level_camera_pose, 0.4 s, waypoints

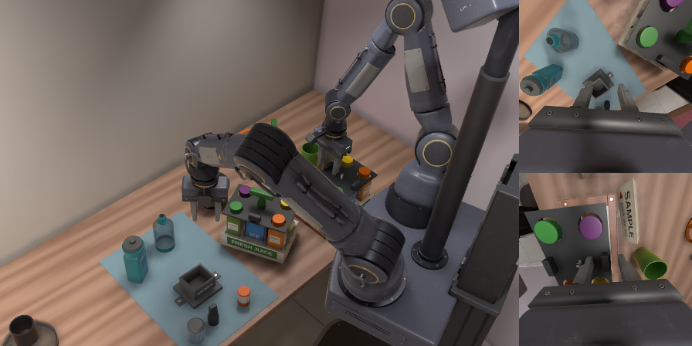R 246 1185 1302, 0 100 0, -69 0 73, 46. L -96 1131 1040, 0 100 0, 100 0 1, 46. Base. Camera 2092, 2 68 73, 100 -4 0
R562796575500600500431500573046 L476783510500600500600500501046 B500500500

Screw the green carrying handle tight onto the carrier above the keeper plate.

R556787586500600500427500568046
